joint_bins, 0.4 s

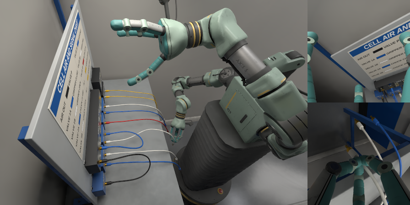R joints 39 41 -62 136 74 -88 47, 370 -53 843, 24 53 -81, 46 68 57, 0, tips 0 -1 146, 6 5 148, -7 4 147. L joints 139 10 -95 66 -139 82 -51, 655 40 1535, 98 0 -17, 0 -100 0, 142, tips 0 82 147, 71 -41 147, -71 -41 147. Torso joints 360. Base. Camera 675 392 1732, -20 -64 -74, -97 21 8

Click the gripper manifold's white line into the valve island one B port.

178 119 117 111 191 107 88 113 128 128 128 128 128 128 128 128 128 128 128 128 128 128 128 128 255 128 128 128 128 128 128 128 128 128 128 128 128 128
